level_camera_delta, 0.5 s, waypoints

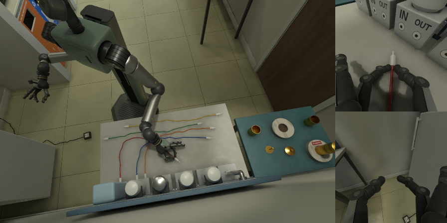R -964 1016 546, -9 35 -93, -100 1 10, 26, tips 0 -23 145, 23 102 129, 0 21 147, -23 103 129. L -18 1123 161, 62 62 -48, -62 2 -79, 3, tips 0 15 144, 23 -97 134, 0 -7 145, -23 -103 128. Base. Camera 1138, -5 92 40, 100 5 0

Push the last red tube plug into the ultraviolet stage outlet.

R502499498500500500501t500500500i500500500m500500500r500500500 L498486502499504501497t500489495i500507505m500516492r500507506 B500500500
